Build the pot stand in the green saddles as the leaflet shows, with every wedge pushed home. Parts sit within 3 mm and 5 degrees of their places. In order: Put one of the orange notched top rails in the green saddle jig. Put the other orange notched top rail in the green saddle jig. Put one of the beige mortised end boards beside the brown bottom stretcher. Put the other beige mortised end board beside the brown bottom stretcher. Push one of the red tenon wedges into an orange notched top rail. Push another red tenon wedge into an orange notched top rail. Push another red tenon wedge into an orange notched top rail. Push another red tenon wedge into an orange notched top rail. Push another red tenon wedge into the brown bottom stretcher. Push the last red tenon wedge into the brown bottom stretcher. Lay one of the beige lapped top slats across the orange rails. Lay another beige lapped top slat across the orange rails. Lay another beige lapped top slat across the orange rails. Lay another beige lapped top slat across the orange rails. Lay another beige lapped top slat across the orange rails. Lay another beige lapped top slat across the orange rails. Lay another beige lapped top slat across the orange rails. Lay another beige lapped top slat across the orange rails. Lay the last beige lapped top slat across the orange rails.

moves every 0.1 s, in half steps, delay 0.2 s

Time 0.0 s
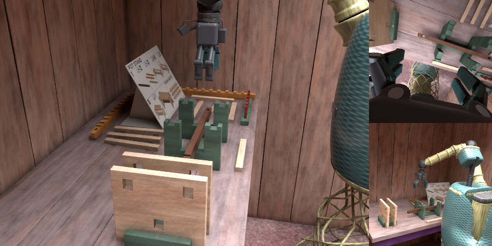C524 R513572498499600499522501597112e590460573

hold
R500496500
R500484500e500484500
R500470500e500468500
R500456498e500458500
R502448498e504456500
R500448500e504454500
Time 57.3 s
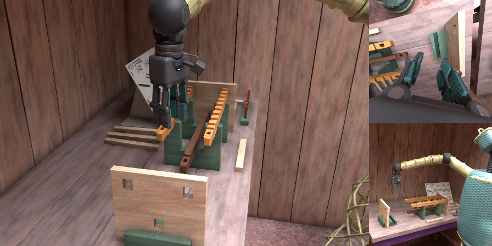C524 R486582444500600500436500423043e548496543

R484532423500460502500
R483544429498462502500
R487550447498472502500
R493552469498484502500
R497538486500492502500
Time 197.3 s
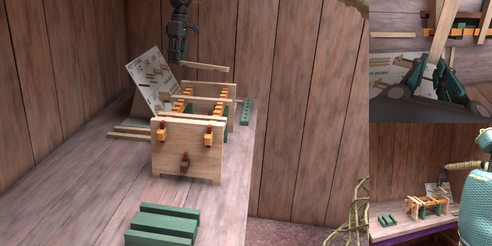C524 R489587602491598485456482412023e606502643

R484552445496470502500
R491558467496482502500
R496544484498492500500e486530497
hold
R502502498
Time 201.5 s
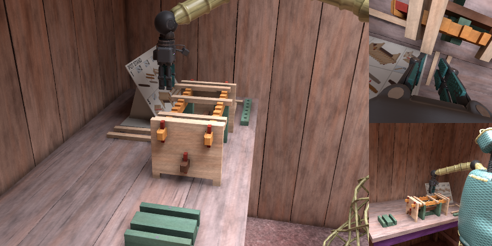C524 R481605584498600500477499403032e587506626

R518500494
R514500495
R510500495
R508502497
R504504498
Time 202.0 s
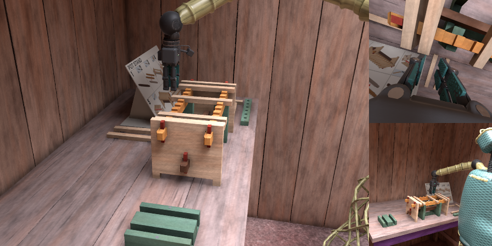C524 R485605583498600500477499403032e589504628

hold
hold
hold
R485508495
R467520491
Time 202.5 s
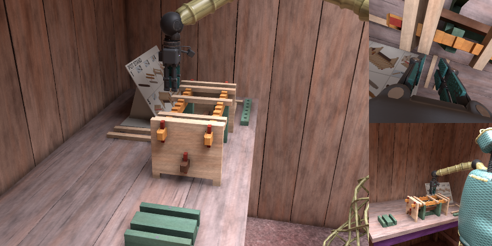C524 R486606583498600500477499403032e589504628

R444540482
R431558475e440556448
R425568469e435566438
R425570469e437568432
R422570468e438572424
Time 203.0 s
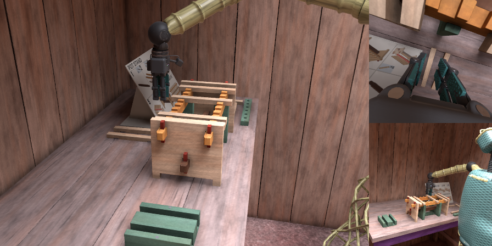C524 R471618578499600500477499403032e576516616

R422570466e444580421
R422570466
R425570469500500502500
R437556474
R456540480
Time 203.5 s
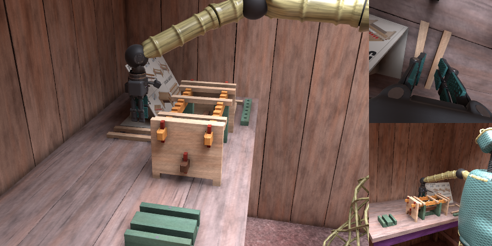C524 R450637570500600499477499403032e561538593

R475520490
hold
hold
hold
hold
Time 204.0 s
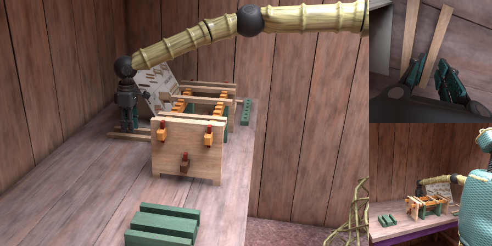C524 R444642567499600499476499403032e558546583

hold
hold
R500498502
hold
hold
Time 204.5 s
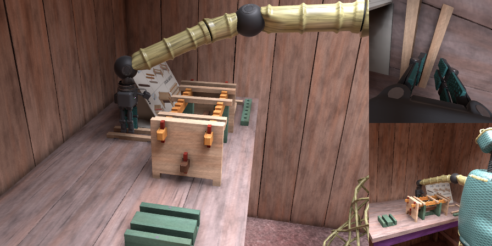C524 R444642567499600499477499403032e558546583

hold
R500514498
R500530498
R502538498
R500532500
R500518500
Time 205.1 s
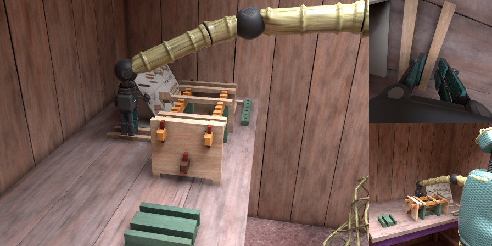C524 R444647567499600499477499403032e557550581

hold
hold
R502500500500502500468
hold
hold
R500498500
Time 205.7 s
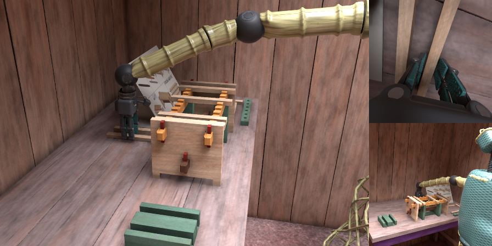C524 R444650567499600499476499403029e557552580

R500494500
R500470500
R500442500
R502412498e503442526
R505398493e505438528
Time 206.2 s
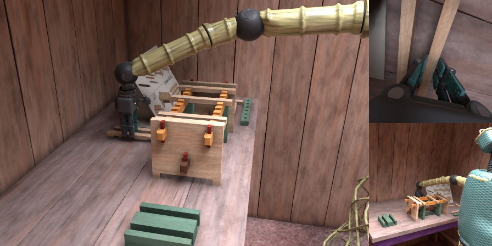C524 R444646567499600500476499403023e557550581

R505390493
R507390493502500498500
R511390489
R516390484e516430520
R524392479502500500500
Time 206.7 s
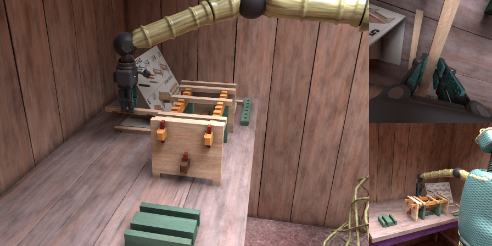C524 R446615566499600500476500403023e560527589

R532398475504498498500
R543406463504500498500
R553422452506500497500
R568446441508500497500e526436515
R578466434508500495500
